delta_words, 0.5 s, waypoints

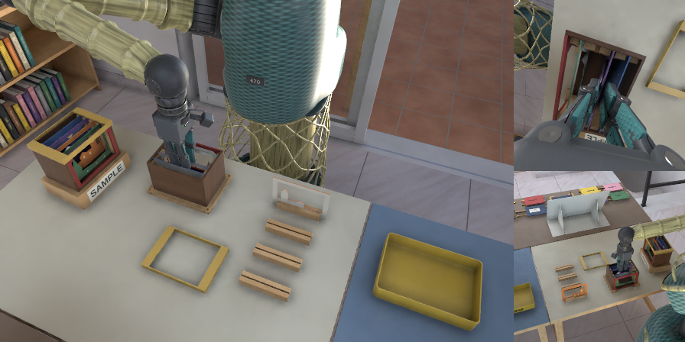R -180 688 692, 0 100 1, -38 1 -92, 14. Camera 804, 0 73 69, 100 0 0

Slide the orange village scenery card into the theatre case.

R up 25 tipaway 0 close 5
